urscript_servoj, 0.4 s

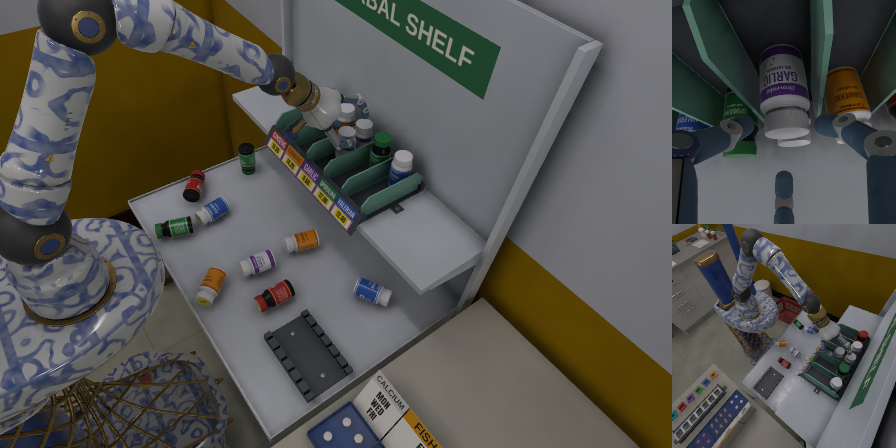R joints -15 28 -18 100 12 9 -56, 699 -3 1068, 69 -7 -72, 50 76 41, 63, tips 0 -39 147, 34 19 147, -36 21 147. Torso joints 569. Base. Camera 142 -658 1728, 42 50 -76, 81 -59 5
servoj([-0.2696, 0.4838, -0.3086, 1.7482, 0.2148, 0.1641, -0.9861])
rq_move(141)
set_thumb([0.000, -0.039, 0.147])
set_index([0.034, 0.019, 0.147])
set_middle([-0.036, 0.021, 0.147])
set_torso([0.569])
set_base([0.000, 0.000, 0.0000])

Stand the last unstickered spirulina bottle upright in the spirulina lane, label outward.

servoj([-0.4253, 0.3473, -0.3899, 1.9307, 0.1644, 0.1295, -0.9397])
rq_move(138)
set_thumb([0.000, -0.040, 0.147])
set_index([0.035, 0.021, 0.147])
set_middle([-0.035, 0.020, 0.146])
set_base([0.000, 0.000, 0.0001])
